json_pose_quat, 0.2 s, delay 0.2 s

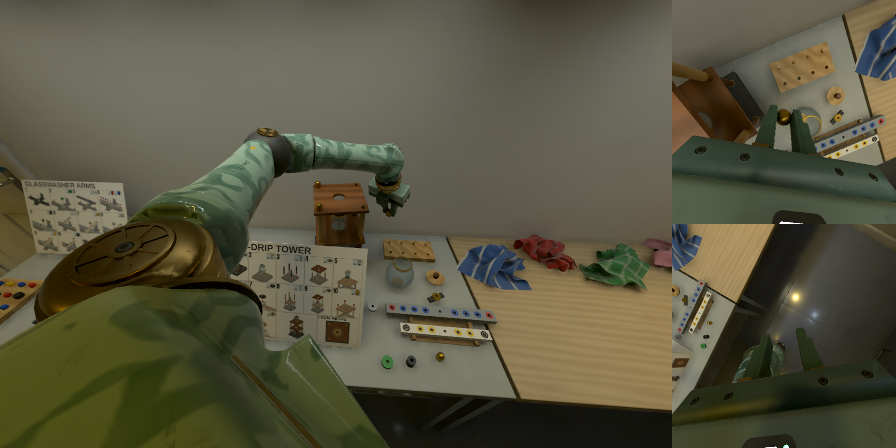R 335 -395 502, 38 0 -92, 0 -100 0, 34. L 585 410 268, 33 6 -94, 21 -98 1, 19. Base. Head 51 40. Camera 85 66 703, 48 59 -65, 78 -63 0
{"right": {"position": [0.335, -0.395, 0.502], "rotation": [0.000, 0.981, -0.002, 0.195], "gripper": 0.034}, "left": {"position": [0.585, 0.410, 0.268], "rotation": [0.013, -0.980, -0.104, -0.172], "gripper": 0.019}, "base": [0.000, 0.000, 0.000], "head": [0.893, 0.703]}

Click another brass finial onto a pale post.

{"right": {"position": [0.335, -0.396, 0.502]}, "left": {"position": [0.587, 0.493, 0.326], "rotation": [0.021, -0.977, -0.126, -0.171], "gripper": 0.000}}
